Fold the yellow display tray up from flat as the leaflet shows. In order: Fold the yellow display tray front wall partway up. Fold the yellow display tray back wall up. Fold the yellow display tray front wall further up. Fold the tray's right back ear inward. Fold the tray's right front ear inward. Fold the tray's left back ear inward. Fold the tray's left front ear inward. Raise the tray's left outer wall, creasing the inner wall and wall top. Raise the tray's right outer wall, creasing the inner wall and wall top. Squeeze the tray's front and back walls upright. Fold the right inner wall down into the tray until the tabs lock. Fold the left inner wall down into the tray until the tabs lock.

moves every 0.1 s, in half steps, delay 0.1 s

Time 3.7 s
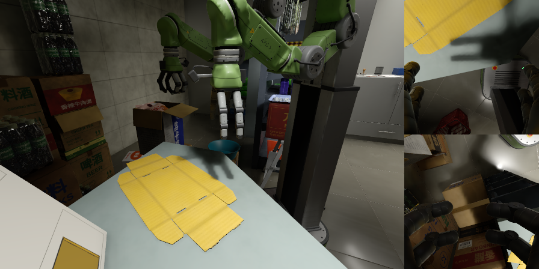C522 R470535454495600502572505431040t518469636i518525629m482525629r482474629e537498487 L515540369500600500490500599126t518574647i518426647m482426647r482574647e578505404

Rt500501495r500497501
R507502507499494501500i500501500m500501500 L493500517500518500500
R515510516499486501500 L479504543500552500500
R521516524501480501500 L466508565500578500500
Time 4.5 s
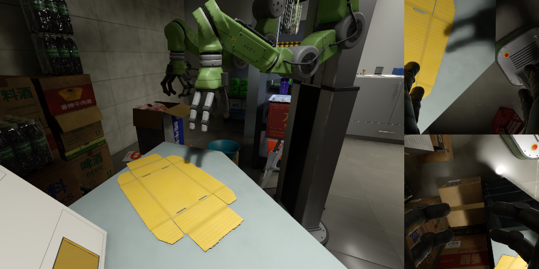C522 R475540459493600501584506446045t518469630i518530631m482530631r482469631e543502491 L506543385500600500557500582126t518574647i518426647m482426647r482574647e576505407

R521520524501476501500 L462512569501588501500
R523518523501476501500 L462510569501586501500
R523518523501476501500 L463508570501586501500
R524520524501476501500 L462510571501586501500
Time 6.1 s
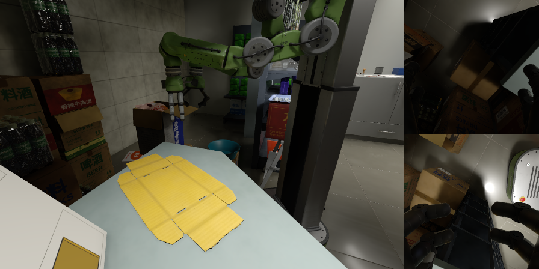C522 R491556476489599498599511510045t518469630i518530631m482530631r482469631e567514505 L474553441501600500511499401126t518574647i518426647m482426647r482574647e549497423

R503498497500500500500
L503498497
R503498500 Le504482499
R501498501e497502500 Le501482499
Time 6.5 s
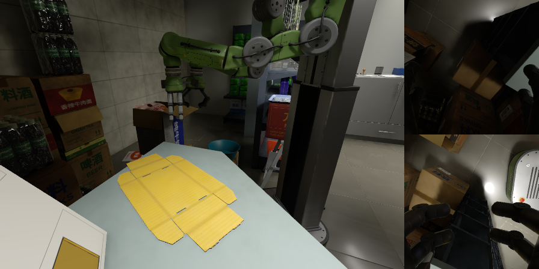C522 R491556476489599498599511511045t518469630i518530631m482530631r482469631e567514505 L474553441500600500511500401126t518574647i518426647m482426647r482574647e549497423

Re496492498
B500500501
R503500500 B503503508
B508508520
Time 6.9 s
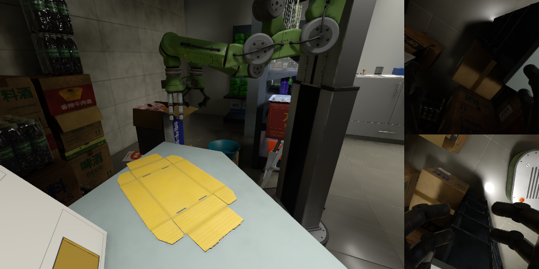C522 R491556476489599498599511511045t518469630i518530631m482530631r482469631e567514505 L474553441500600500511500401126t518574647i518426647m482426647r482574647e549495423

B513514535
B518520549
B522525561
B526529570
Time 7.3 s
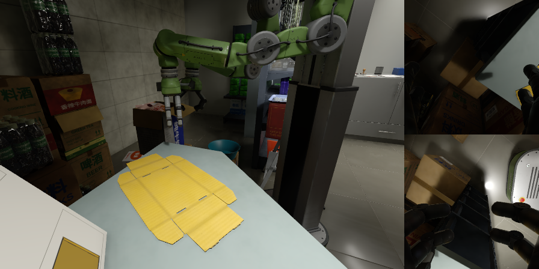C522 R486556457489599497597511521045t518469630i518530631m482530631r482469631e560514495 L473553420500600500522500402126t518574647i518426647m482426647r482574647e549495413

B527531575
B528532578
B526531576
B526530573
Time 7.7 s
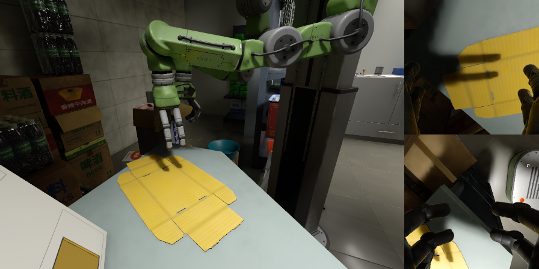C522 R481556416490599495590511542045t518469630i518530631m482530631r482469631e546514471 L476553377500600500542500409126t518574647i518426647m482426647r482574647e552495388

B523527565
B520522555
B515517543
B510511528
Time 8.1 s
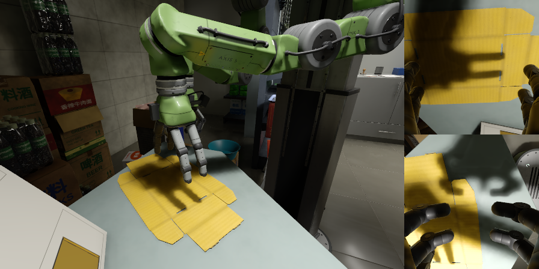C522 R484556382491599494581511557045t518469630i518530631m482530631r482469631e538514447 L486553343500600501558500418126t518574647i518426647m482426647r482574647e560495366

B505505513
hold
hold
hold
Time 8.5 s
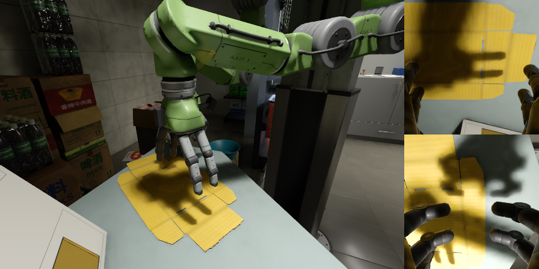C522 R486556376491599493579511560045t518469630i518530631m482530631r482469631e536514440 L489553337500600500561500420126t518574647i518426647m482426647r482574647e563495360

hold
hold
hold
hold
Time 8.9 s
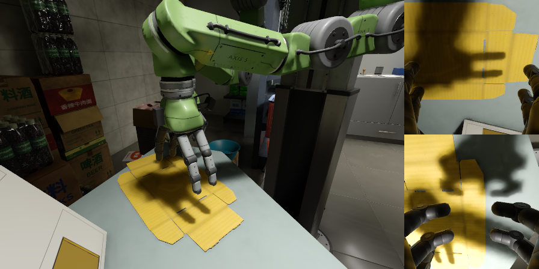C522 R485556376492599493579511560045t518469630i518530631m482530631r482469631e536514440 L489553337500600500561500420126t518574647i518426647m482426647r482574647e562495361

hold
hold
R512504500 L508528499
R522512496 L513558494500498500500
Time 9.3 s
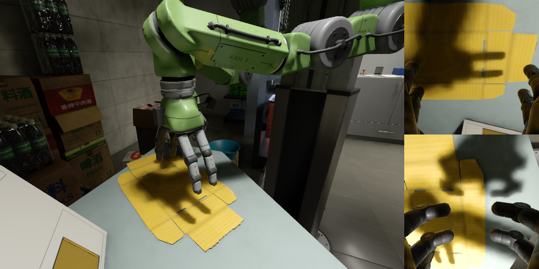C522 R485556376492599493579511560045t518469630i518530631m482530631r482469631e536514440 L489553337500600500561500420126t518574647i518426647m482426647r482574647e562495360

R528516495 L517574493500496500500
R528516495 L511568496
R528516495500498500500 L506560499
R526518497 L502546502
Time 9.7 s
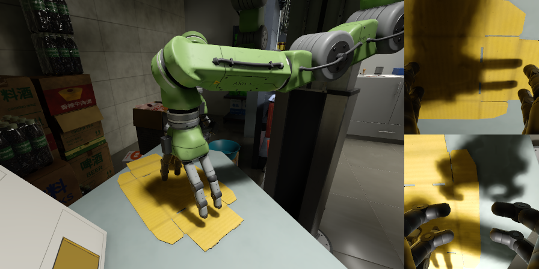C522 R491559375491599493579511560045t518469630i518530631m482530631r482469631e538515441 L491568336501600500562500421126t518574647i518426647m482426647r482574647e564501360

R524520498 L502526502
R524522496 L506508501
R522524496 L526504497
R520524496 L548506493
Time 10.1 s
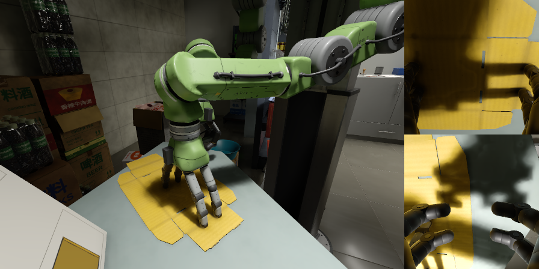C522 R495564374491599493579511561045t518469630i518530631m482530631r482469631e540517443 L492572336500600500562500421126t518574646i518426646m482426646r482574646e564503360

R518524497500498500500 L560506493
R514524497 L560508493
R510528498 L540518497
R508528499 L520526498i500502501
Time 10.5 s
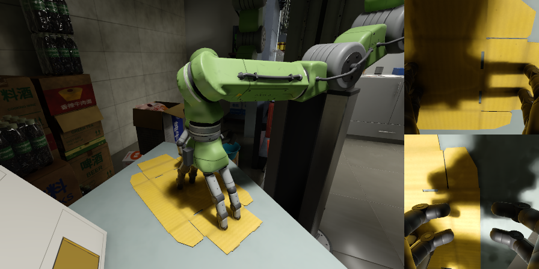C522 R498569373492599493578511561045t518469630i518530631m482530631r482469631e541519444 L502572334499600500562500421126t518574646i518425646m482425646r482574646e573506362

R504518499 L511528502m500502501
Lt500499501r500499501
L511528502t500498501i500503501
hold
Lm500503501
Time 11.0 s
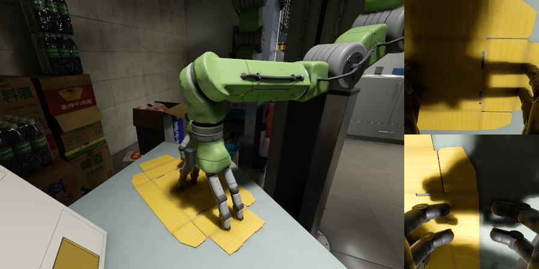C522 R499572373492599493578511561045t518469630i518530631m482530631r482469631e541520444 L502572334499600499562500421126t518575646i518425646m482425646r482575647e574506362

Li500504502
R497500496 Lr500498500
R497500494 Lt500497501
R499500494 Lr500497500
Li500505502
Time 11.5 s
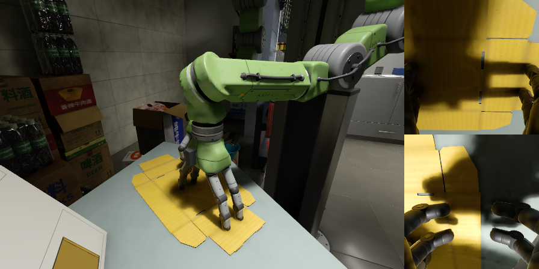C522 R499572373492599493578511561045t518469630i518530631m482530631r482469631e541520444 L502572334499600499562500421126t518575646i518425646m482425646r482575646e574506362

Lr500497501
Lt500496502m500504502
R498506498 Li500506502r500497502
R491520498
R485530495500498500500
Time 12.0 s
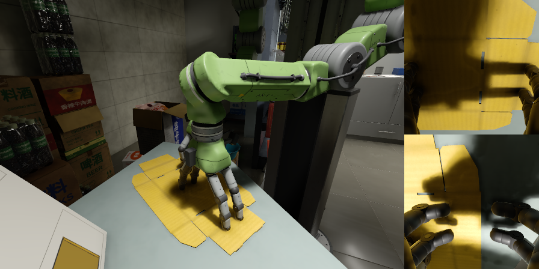C522 R499573373492599493578511561045t518469630i518530631m482530631r482469631e541520444 L502572334500600499562500421126t518575646i518425646m482425646r482575646e573506362

R484520493 Li500506503m500504502
R484508491 Lt501495502m500505502
R486508488 Li500507503
R486508488i500501502
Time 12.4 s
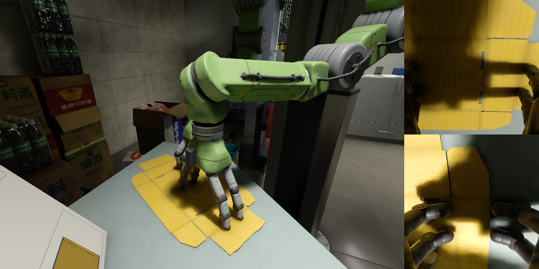C522 R496575371492599493578511562045t518469630i518530629m482530629r482469631e540520442 L502572334499600499562500421126t518575646i518425646m482425647r482574646e573506362

R490508492m500500502
R493506495
R495500495500500502500i500497502m500497502 Lr500496502
R495494497 Lt501494502i500508503
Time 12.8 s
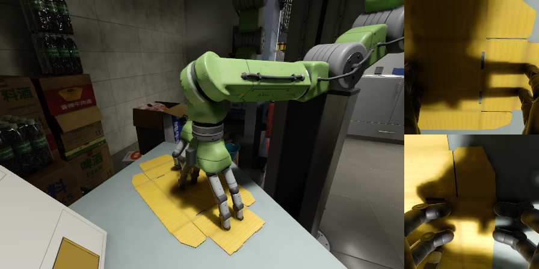C522 R495575371492599493578510562048t518469630i518533630m482533630r482469631e538520440 L502572334499600499562500421126t518575646i518425646m482426647r482574646e573506362

R495492495i500496501m500496501
R495490495m500495500
R495484495i500495499m500494499 Lt500494502m500505502
R493480493
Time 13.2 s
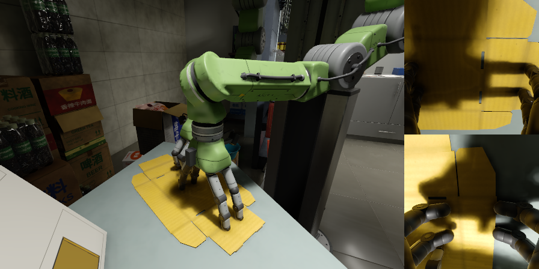C522 R495574370492599494578510562048t518469630i518533633m482534633r482469631e538519440 L502572334499600499562500421126t519575646i518425646m482425647r482574647e574506362

R490478490i500494498m500493498 Lm500506501r500496501
R493480493i500493497m500492497 Li500509502
R509486506 L511528502502502498500
R526504520i500499499m500498499 Lt500493503i500509503m500505502
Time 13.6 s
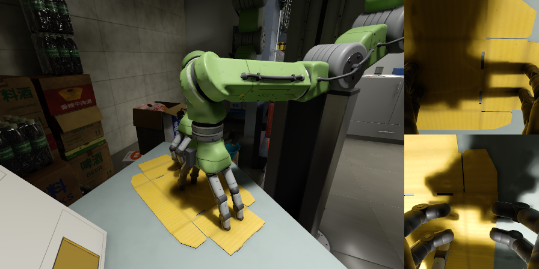C522 R494569370491599493578511562043t518469630i518528630m482528631r482469631e538518439 L502572334499600499562500422126t519575646i518425646m482426646r482575646e574506362

R526524518i500502500m500503500 Lr500495502
R509534506i500503501
R490528492 Li500510504
R478512482 Lt500493502
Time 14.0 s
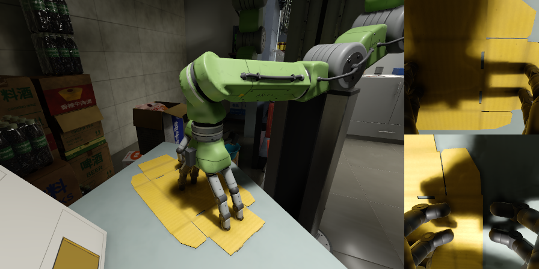C522 R497574373491599493578511562044t518469630i518529630m482529630r482469631e540520443 L502572334499600499562500422126t519575647i518425646m482426646r482574646e573506362

R476492478i500501500 Lm500506503
R478474482 Lt500492502
R478464482 Li500511504
R476462478i500495498m500494499
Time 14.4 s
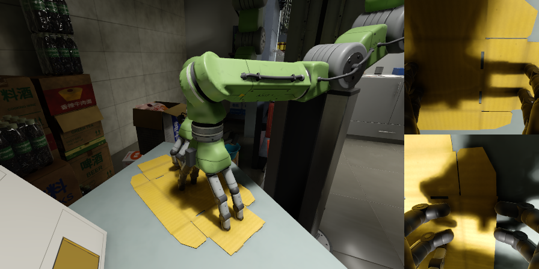C522 R493572370492599494578510562050t518469630i518535632m482536632r482469631e538519439 L502572333499600499562500422126t519574646i518425646m482426647r482574646e573506362

R469466473i500493498m500492498 Lt499492503
R464474468i500491498m500490498
R459486465m500488498
R459500467i500499500m500482497 Lm500505502r500495502
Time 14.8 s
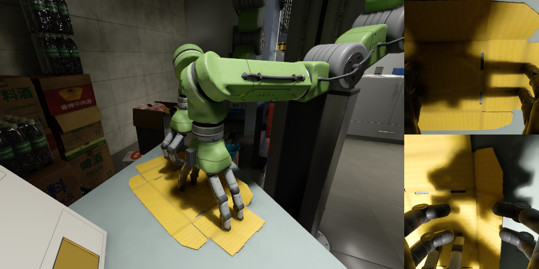C522 R488566365493600493577510563044t518469630i518530630m482544631r482469631e534517434 L502572333499600499563500422126t518574646i518426646m482427647r482574646e574506362

R462514468m500476497
R467526474m500475498 Lt500492503i500510504
R481518483m500493501
R491498494i500501500m500504502 Lm500504501
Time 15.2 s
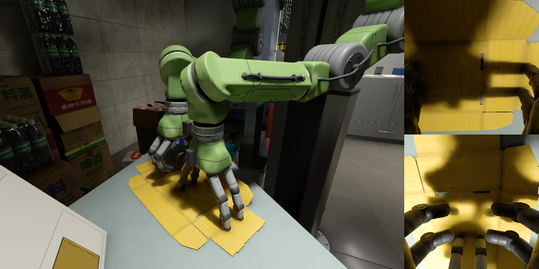C522 R481567360493600494578510562044t518469630i518529630m482522628r482469631e529515427 L502572333499600500562500422126t519574646i518426647m482427647r482574647e574506362

R495474497m500508502
R488462488500500500500m500507501 Lr500495502
R464480470505500493500m500504501 Li500510503
R445506455510500488500 Lm500503501
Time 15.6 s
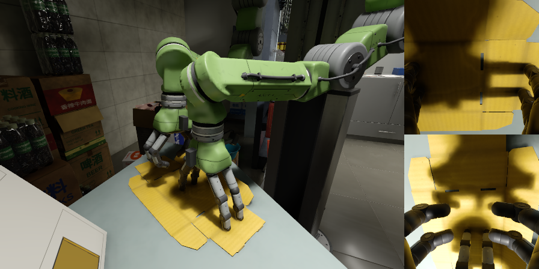C522 R479563358492599494578510562045t518469630i518530630m482529630r482469631e527513426 L502572333499600500562500422126t518574646i518426647m482427647r482574647e573506362

R435520447514500485500 Lt500491503
R440530450514500485500
R452544460512500486500
R466550472508500488500 Lm500503501
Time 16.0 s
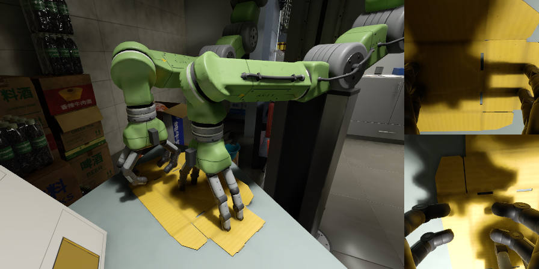C522 R467568349503600504578495562045t518469630i518530630m482530631r482469631e513503410 L502572333499600500562500422126t519574646i518426647m482427647r482574647e574506362

R483532485505500493500 Lm500502501
R493512495
hold
hold
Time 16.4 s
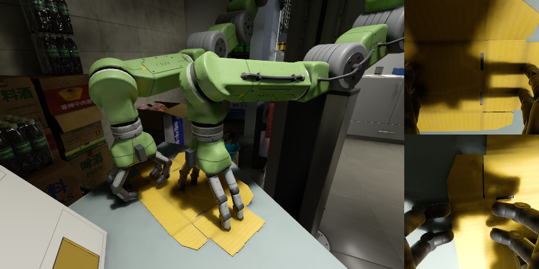C522 R464573346508599507578489562045t518469630i518530630m482530631r482469631e505495401 L502572333499600499562500422126t519574646i518426647m482427647r482574647e574506362

Lt499491503
hold
R500478502
R501446506500498500500
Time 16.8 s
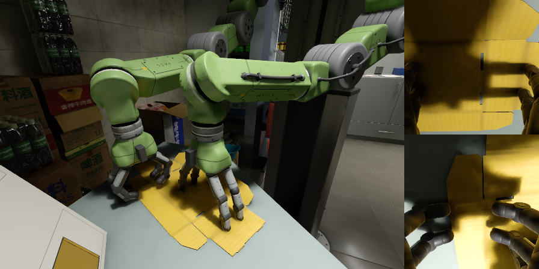C522 R464573346508599507578490562045t518469630i518530630m482530631r482469631e506495401 L502572333499600500562500422126t519574646i518426647m482426647r482574647e574506362

R502442520 Lm500502501
R503464536500498500500
R501508536500496498500
R498548525502496498500
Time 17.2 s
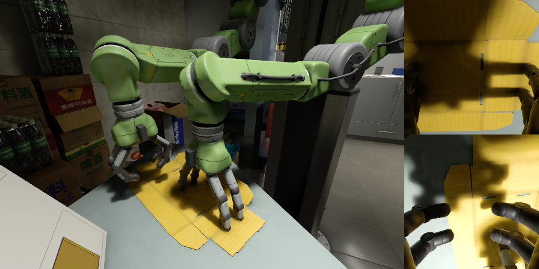C522 R465564351507600506577491563045t518469630i518530630m482530631r482469631e508498406 L502572333499600499562500422126t518574646i518426647m482426647r482574647e574506362

R500558512
R501542504 Lm500501501
R500526500 Li500510503
R502526502
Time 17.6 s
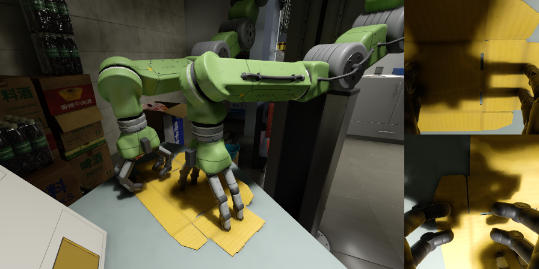C522 R464573353508599507576489564045t518469630i518530630m482530631r482469631e508500408 L502572333499600500562500422126t518574646i518426647m482426647r482574647e574506362

R505520503 Lt499491504
R510512508
R517510513
R519510517
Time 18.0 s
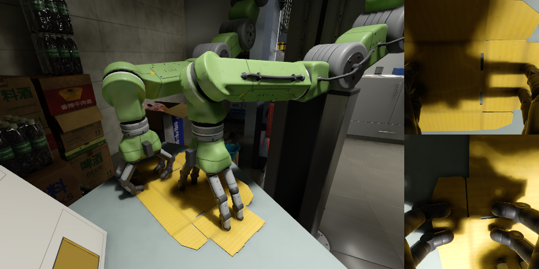C522 R465575354507600506576491564045t518469630i518530630m482530631r482470629e509502408 L502572333499600499562500422126t518574647i518426646m482426647r482574647e574506362

R515510514t500500502r500500502
Lt499491502m500501500r500495501
R505506505t500501502 Li500509504
R505500503r500500502
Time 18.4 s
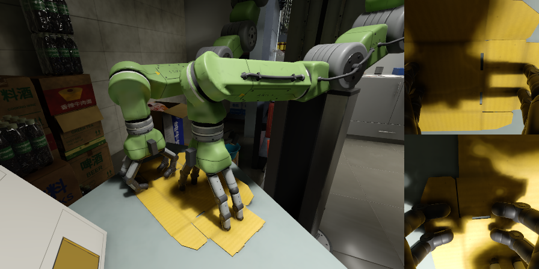C522 R467575355507600506576491564045t518469630i518530630m482530631r482469630e511504411 L502572333499600499562500422126t518574647i518426646m482426647r482573647e573506362

R505494503
R503492504 Lr500497502
R500488502t500500499 Lt500492503
R500486502r500500499
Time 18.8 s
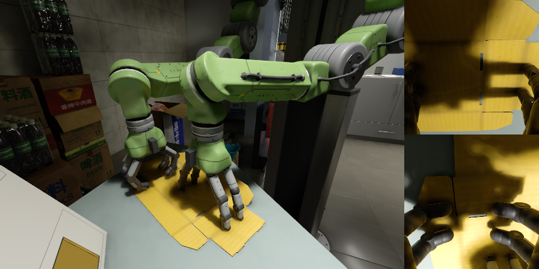C522 R468573356508599507576490564044t518470632i518530630m482530631r482469632e511504411 L502572333500600500562500422126t518574647i518426647m482426647r482573647e573506362

R505482503 Li500510503
R507480507
R495484495
R476496480
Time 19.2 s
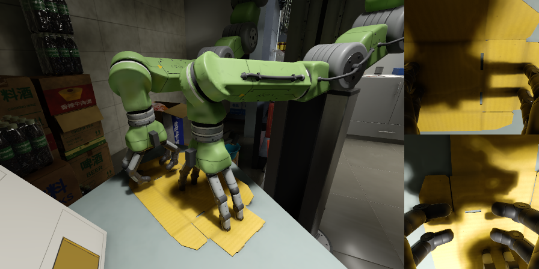C522 R469570357508599507576490564044t518470631i518530630m482530631r482469631e512504412 L502572333499600499562500422126t519574647i518426647m482426647r482574647e573506362

R471514475
R483532485 Lr500497501
R502534502 Lt499492502
R517522515
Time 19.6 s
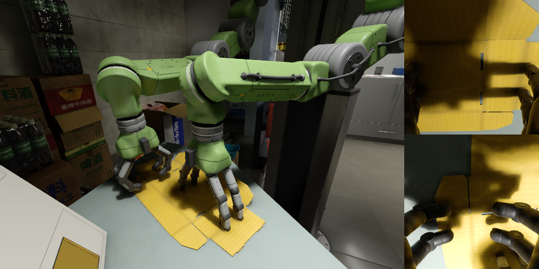C522 R464573353508599507576489564044t518470631i518530630m482530631r482469631e508500407 L502572333500600500562500422126t519574647i518426647m482426647r482574647e574506362

R524502518 Li500509503
R524486520
R519472517
R517464515 Lt499492503
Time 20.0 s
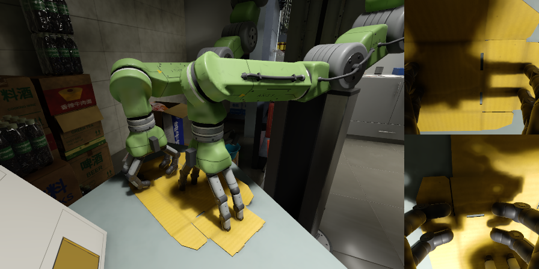C522 R469572357508600506576490564044t518470631i518530630m482530631r482469631e512504412 L502572333499600499562500422126t518574646i518426647m482426647r482574647e574506362

R522468518
R527474524 Lr500497501
R531486527
R531494527 Lt499492503
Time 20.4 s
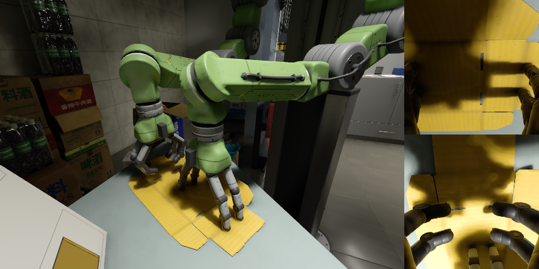C522 R473566361507600506576490564044t518470631i518530630m482530631r482469631e516506416 L502572333499600499562500422126t518574646i518426647m482426647r482574647e574506362

R531504527
R527510524
R519512515
R507506507 Lt499492503
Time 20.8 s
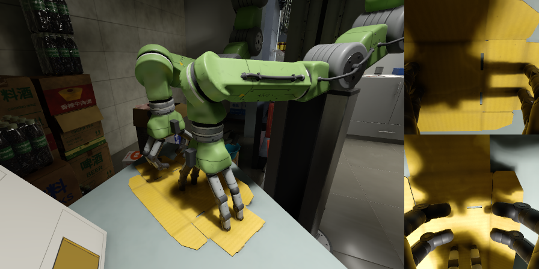C522 R479567367508600506576490564044t518470631i518530630m482530631r482469631e522509422 L502572333499600500562500422126t518574646i518426647m482426647r482574647e573506362

R485488505498500502500
R457468510497500505500
R434466514495500507500
R418478517493500507500
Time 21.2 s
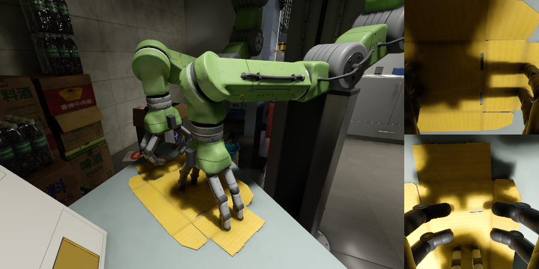C522 R474563368505600505576493564044t518470631i518530630m482530631r482469631e521509423 L502572333499600499562500422126t518574647i518426647m482426647r482574647e573506362

R414496518493500507500
R416508518493500507500 Lm500501500
R441510511 Lm500501500
R472506505 Lt500492503m500500501
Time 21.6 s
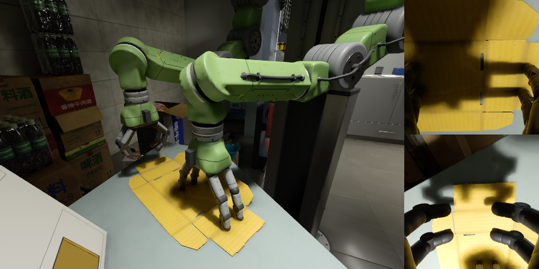C522 R457563372501600500576499565044t518470631i518530630m482530631r482469631e514507423 L502572333499600500562500422126t518574647i518426647m482426646r482574647e573506362

hold
R502502500500500502500
R502500498 Lm500500499
R509484482502500500500 Lm500500499
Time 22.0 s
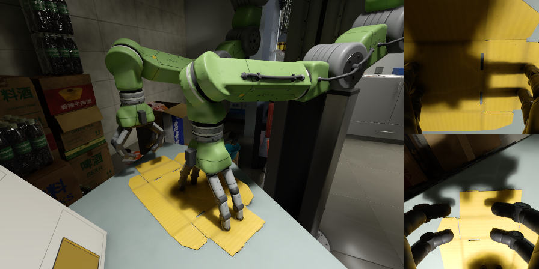C522 R456563372500600500576500565044t518470631i518530630m482530631r482469631e513507423 L502572333499600499562500422126t518574647i518426647m482426647r482574647e573506362

R519462460504500497500
R529462438503500495500
R537482424505500493500 Lr500498501
R541512423505500493500
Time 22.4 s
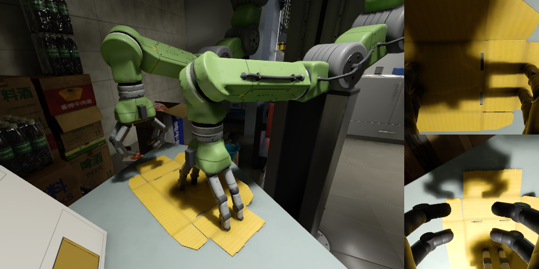C522 R460557363502600502576497565044t518470631i518530630m482530631r482469631e512503418 L502572333500600500562500422126t519574647i518426647m482426646r482574646e573506362

R537532426505500495500
R530554442503500495500
R521570458503500495500 Lt499492503i500508504m500500501
R512570479501500496500
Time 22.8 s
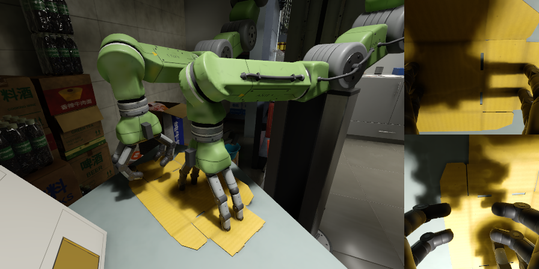C522 R467565350507600506576491564044t518470631i518530630m482530631r482469631e510499407 L502572333500600500562500422126t519574647i518426646m482426646r482574647e573506362

R507552493 Lm500501501
R510532508 Lt499493503r500498501
R519520517 Li500508503
R522502522 Li500508502m500501500
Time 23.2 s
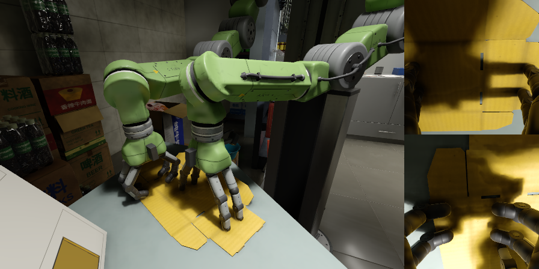C522 R469574349508599507576489564044t518470631i518530630m482530631r482469631e510500405 L502572333500600500562500422126t518574647i518426647m482426647r482574647e573506362

R522484520 L511530504t499493502
R517472517 Lt499494502
R517466515
R522468518
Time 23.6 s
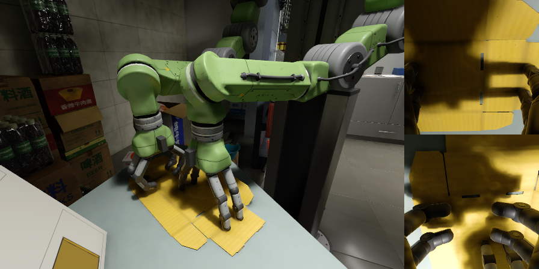C522 R474571353507600506576491565044t518470631i518530630m482530631r482469631e514505410 L502572333500600500562500422126t518574647i518426647m482426647r482574647e573506362

R526474522
R531486525 Lt500494502
R533494526
R531504527
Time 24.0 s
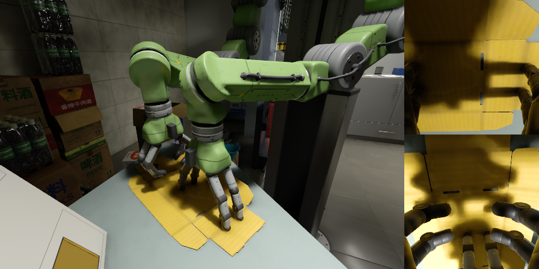C522 R479566358507600506576491565044t518470631i518530630m482530631r482469631e519507415 L502572333500600500562500422126t518574647i518426647m482426647r482574647e573506362

R527510524 Lt500495502
R517510515
R509506506
R485490505500500502500
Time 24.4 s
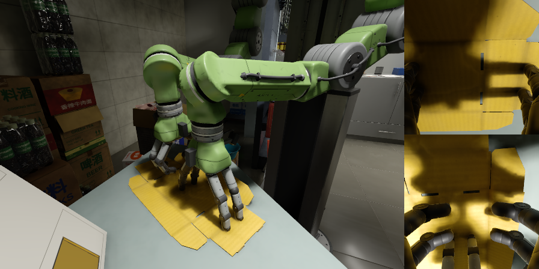C522 R484567362507600506576490565044t518470631i518530630m482530631r482469631e523510421 L502572333499600499562500422126t518574647i518426647m482426647r482574647e573506362

R457470510497500505500
R432464515495500507500
R420476517493500507500 Lt499495501
R413494516493500507500 Li500507502
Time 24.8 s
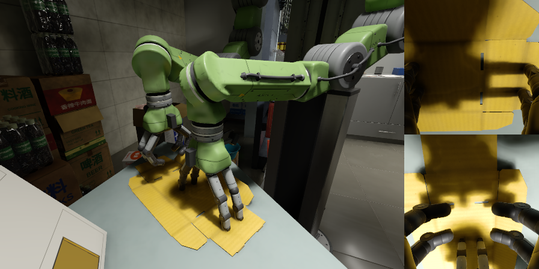C522 R475562364504600504576495565044t518470631i518530630m482530631r482469631e521509421 L502572333499600499562500422126t519574647i518426647m482426647r482574647e573506362

R416508518495500507500
R441512513497500505500 Li500507503
R472506505
R494502499498500502500
